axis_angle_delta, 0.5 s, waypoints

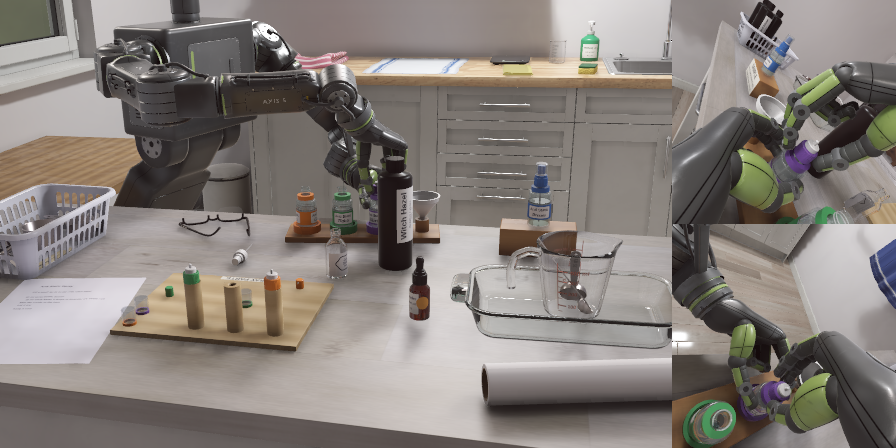R 586 -96 101, 0 1 -100, 29 96 0, 26, tips 15 26 125, 23 68 125, 6 68 126, -10 40 66, -21 39 60. L 587 -93 63, 40 -88 -26, -91 -42 -1, 32, tips 15 -23 125, 24 -70 125, 6 -70 125, -10 -43 56, -22 -41 51. Base. Camera 1337 -1301 512, -55 77 -32, 82 57 -3

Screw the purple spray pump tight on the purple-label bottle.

right position: 0.1 0.0 0.0; rotation: 0.03 0.10 -0.99 1.3; gripper: 1.6; thumb: 0.0 0.2 -0.1; index: 0.0 -0.9 0.0; middle: 0.0 -0.9 0.0; ring: 0.0 0.0 0.0; little: 0.0 0.0 0.0
left position: 0.0 0.0 0.0; rotation: -0.94 0.35 0.03 0.1; gripper: 1.8; thumb: 0.2 -2.4 -0.6; index: -0.2 1.3 -0.4; middle: 0.0 1.0 -0.3; ring: 0.0 0.0 0.0; little: 0.0 0.0 0.0
base: 0.0 0.0 0.0
